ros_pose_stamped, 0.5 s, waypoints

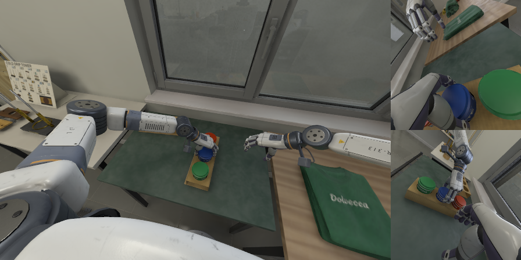R 506 -149 895, 3 13 -99, 26 96 14, 73, tips 15 3 125, 21 91 126, 4 91 125, -13 91 122, -27 93 108. L 499 77 802, -1 0 -100, -30 95 0, 72, tips 15 -2 125, 24 -91 126, 6 -89 125, -10 -43 56, -22 -42 51. Base. Camera 126 22 1396, 65 19 -74, 28 -96 0
right_pose: {position: {x: 0.5056, y: -0.1491, z: 0.8953}, orientation: {x: 0.131, y: 0.989, z: 0.068, w: 0.009}}
right_gripper: {position: 0.0726}
right_thumb: {thumb_x: 0.0155, thumb_y: 0.0031, thumb_z: 0.1248}
right_index: {index_x: 0.0212, index_y: 0.0907, index_z: 0.1256}
right_middle: {middle_x: 0.0042, middle_y: 0.0908, middle_z: 0.1251}
right_ring: {ring_x: -0.0127, ring_y: 0.0911, ring_z: 0.1218}
right_little: {little_x: -0.0271, little_y: 0.0927, little_z: 0.1079}
left_pose: {position: {x: 0.4988, y: 0.0773, z: 0.8021}, orientation: {x: 0.154, y: -0.988, z: -0.001, w: 0.004}}
left_gripper: {position: 0.0723}
left_thumb: {thumb_x: 0.0146, thumb_y: -0.0025, thumb_z: 0.1250}
left_index: {index_x: 0.0236, index_y: -0.0907, index_z: 0.1260}
left_middle: {middle_x: 0.0064, middle_y: -0.0888, middle_z: 0.1251}
left_ring: {ring_x: -0.0103, ring_y: -0.0431, ring_z: 0.0556}
left_little: {little_x: -0.0221, little_y: -0.0422, little_z: 0.0509}
base: {forward: 0.0000, left: 0.0000, turn_left: 0.000}

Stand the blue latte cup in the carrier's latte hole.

right_pose: {position: {x: 0.5054, y: -0.1491, z: 0.8954}, orientation: {x: 0.131, y: 0.989, z: 0.068, w: 0.009}}
right_gripper: {position: 0.0725}
right_thumb: {thumb_x: 0.0155, thumb_y: 0.0029, thumb_z: 0.1248}
right_index: {index_x: 0.0212, index_y: 0.0909, index_z: 0.1258}
right_ring: {ring_x: -0.0127, ring_y: 0.0914, ring_z: 0.1212}
right_little: {little_x: -0.0271, little_y: 0.0928, little_z: 0.1081}
left_pose: {position: {x: 0.4988, y: 0.0773, z: 0.7991}, orientation: {x: 0.154, y: -0.988, z: -0.001, w: 0.003}}
left_gripper: {position: 0.0747}
left_thumb: {thumb_x: 0.0150, thumb_y: -0.0003, thumb_z: 0.1250}
left_index: {index_x: 0.0236, index_y: -0.0925, index_z: 0.1260}
left_middle: {middle_x: 0.0064, middle_y: -0.0905, middle_z: 0.1249}
left_ring: {ring_x: -0.0106, ring_y: -0.0426, ring_z: 0.0558}
left_little: {little_x: -0.0217, little_y: -0.0423, little_z: 0.0511}
base: {forward: 0.0000, left: 0.0002, turn_left: 0.000}
